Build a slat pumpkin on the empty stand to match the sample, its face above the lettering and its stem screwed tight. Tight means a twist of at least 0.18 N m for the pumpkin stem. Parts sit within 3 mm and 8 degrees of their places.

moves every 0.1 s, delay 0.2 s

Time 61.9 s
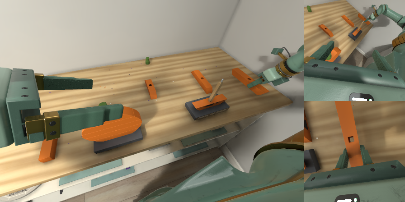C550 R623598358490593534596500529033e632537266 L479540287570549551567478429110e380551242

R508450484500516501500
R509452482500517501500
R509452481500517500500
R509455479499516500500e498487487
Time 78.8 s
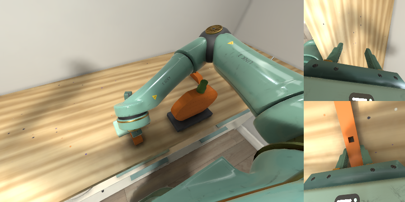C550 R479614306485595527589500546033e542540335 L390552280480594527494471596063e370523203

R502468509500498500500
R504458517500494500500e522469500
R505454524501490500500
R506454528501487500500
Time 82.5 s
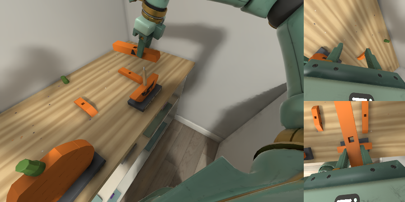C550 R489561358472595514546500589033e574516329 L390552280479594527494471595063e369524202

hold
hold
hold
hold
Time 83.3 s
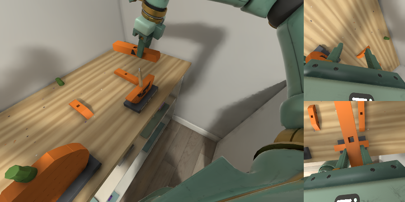C550 R490561358472595514546500589033e575516330 L390552280480594528494471595063e370524203

R500499500500490500500
R500498501500486500500
R500498502500483500500
R500498502501482500500
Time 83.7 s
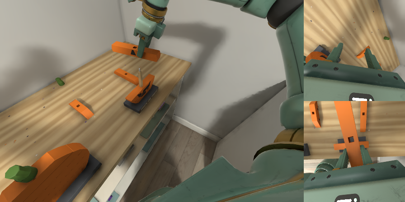C550 R490561358471595512538500593033e574516330 L390552280480594528494471595063e370524203

R500498501501482501500
R500498501500481501500
R501499502500481500500
R501501501500481500500
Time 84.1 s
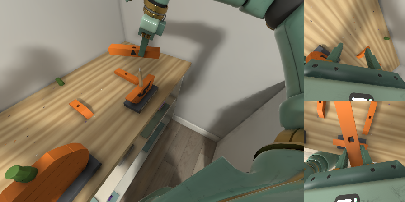C550 R489560359468595503508500600033e574517330 L390552280480594528494471595063e370524203

R501502501500482500500
R501502501500482500500
R500502500500481500500
R500502499500481500500
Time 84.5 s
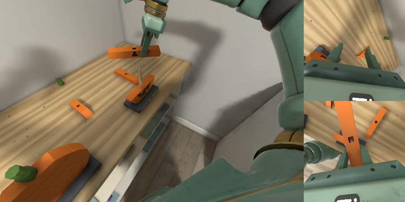C550 R490561360469595494481500598033e571518331 L390552280480594528494471595063e370524203

R501502499500481500500
R501503499501481500500
R501503499501481500500
R501503499500482500500
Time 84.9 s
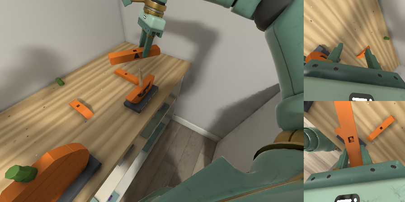C550 R490563359472595486455500589033e568518332 L390552280480594528494471595063e370524203

R501503499500482500500
R501503499500481499500
R502503499500481499500
R501502499500482500500
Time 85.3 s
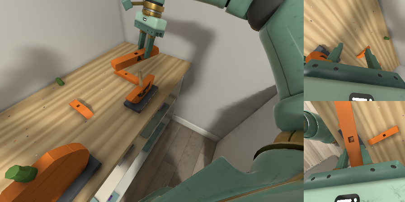C550 R490564359477595478432500574033e564518332 L390552280480594528494471595063e370524203

R502503498500483500500
R501502498500486500500
R501501499501490500500
R501500500501494500500
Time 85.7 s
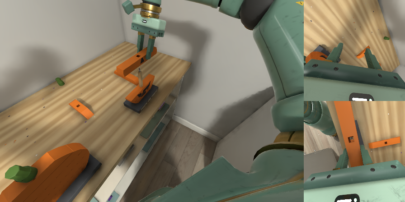C550 R491566359483595473417501555033e560517332 L390552280480594528494471595063e370524203

R501499499500498500500
R500499499
hold
hold
R500501496
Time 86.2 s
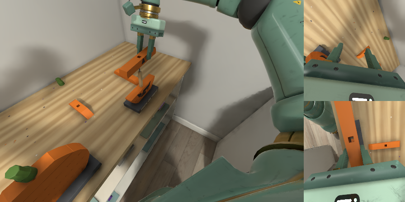C550 R491566359484595473414500551033e559517332 L390552280480594528494471595063e370524203

R500504492
R500507493
R501508497
R501509499
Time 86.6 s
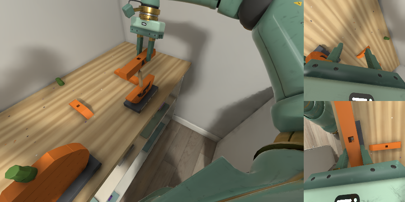C550 R491568357485595473414500551033e560518333 L390552280480594528494471595063e370524203

R500508500
R500505499
hold
hold
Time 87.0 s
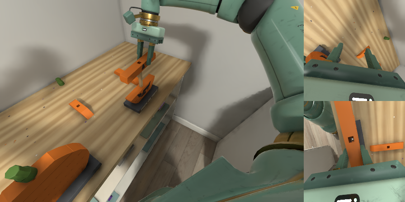C550 R491571357484595473414501551033e561520333 L390552280480594528494471595063e370524203

hold
R500502500
R500506500
R500510500
R500512500
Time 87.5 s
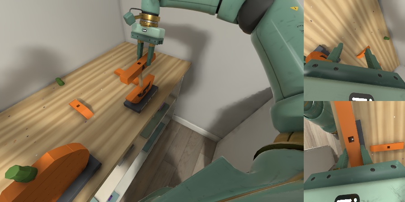C550 R491571357484595473414500551033e561520333 L390552280480594528494471595063e370524203

R500517500
R500525500
R500530500
R501532500500501500500
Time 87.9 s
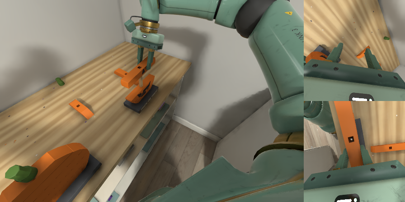C550 R490578357484595473414501551033e561525334 L390552280480594528494471595063e370524203

R501530500
R501525500500500500500
R500516500
R500506500
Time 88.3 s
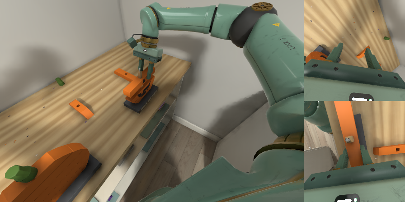C550 R490591357484595473414501552033e561531335 L390552280480594528494471595063e370524203

hold
hold
R501501500500500500531
hold
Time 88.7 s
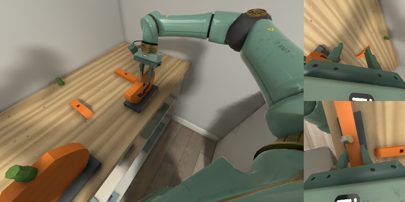C550 R490594357484595472414501551033e561532335 L390552280480594528494471595063e370524203

hold
hold
R499492500
R498480502
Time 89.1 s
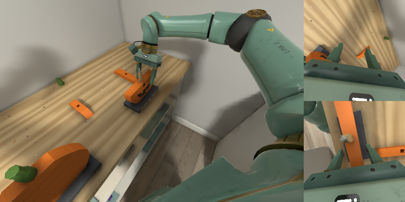C550 R491595357484595472414501551064e561532335 L390552280480594528494471595063e370524203

R494473506500503500500
R489473512500509500500
R486480514500515500500
R487487513499518501500
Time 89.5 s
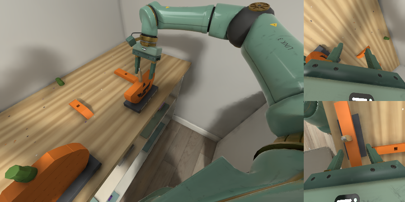C550 R489587359483595473416501554064e560529335 L390552280480594528494471595063e370524203

R489494512499518501500
R490497511499518501500
R490498511500519501500
R490498511500519501500
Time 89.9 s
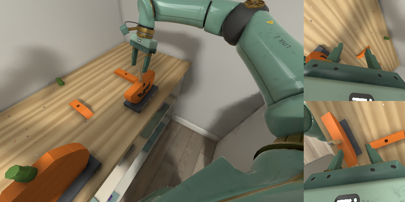C550 R483582364477594476432501573064e556528335 L390552280480594528494471595063e370524203

R490499512500519502500
R490501512500518502500
R491502512500519501500
R491502511500519501500
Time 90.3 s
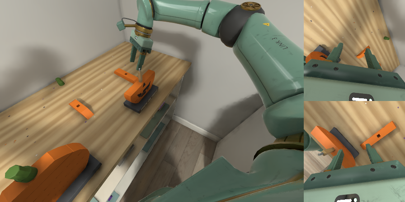C550 R479582370469594484457501590064e554530335 L390552280480594528494471595063e370524203

R491502511500518501500
R491503511500518502500
R491505512500519502500
R491505511500519501500
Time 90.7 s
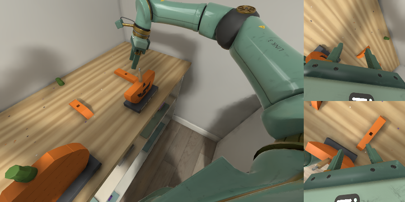C550 R475583375465593493483501599064e552531335 L390552280480594528494471595063e370524203

R491505511501518501500
R492505511501518501500
R493506511501519501500
R493507510501519501500
